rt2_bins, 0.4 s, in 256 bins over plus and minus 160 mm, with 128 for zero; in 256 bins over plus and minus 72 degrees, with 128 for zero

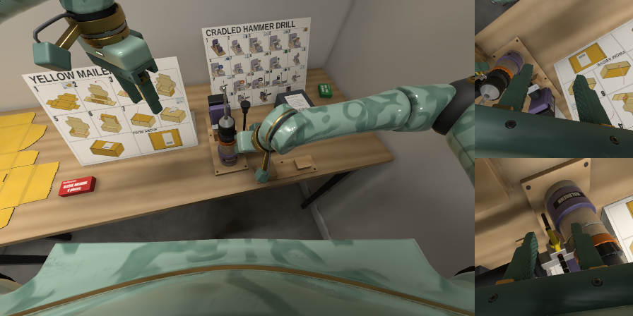R 401 -29 128, 39 29 -87, -20 95 23, 42. L 400 186 309, -1 0 -100, 54 84 -1, 50. Base. Camera 115 -1 554, 51 -1 -86, -1 -100 0

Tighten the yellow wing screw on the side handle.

0 128 128 128 110 124 129 158 128 128 128 128 128 128 138 128 128 128
